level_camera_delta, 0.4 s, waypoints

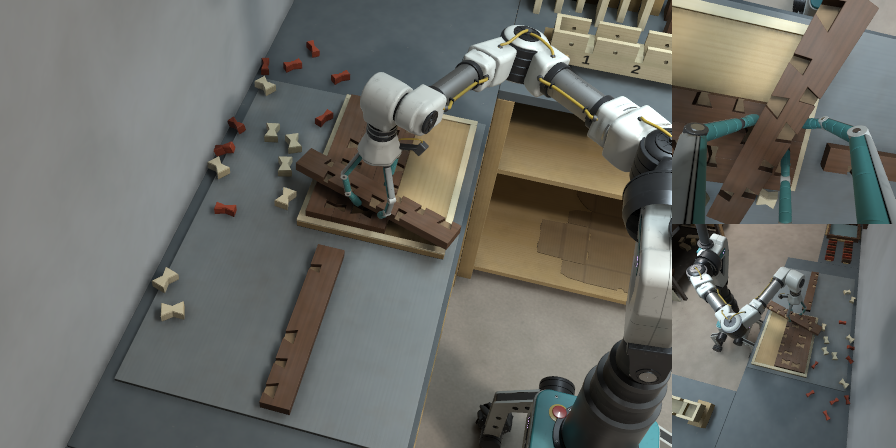R 112 1380 1185, -2 100 -2, -57 -2 -82, 62, tips 0 -48 199, 29 17 199, -25 17 199. Base. Camera 2259, 2 78 63, 100 -2 0

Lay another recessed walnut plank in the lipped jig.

R550500560498567499485t500519498i500489499m503485497 B500500500
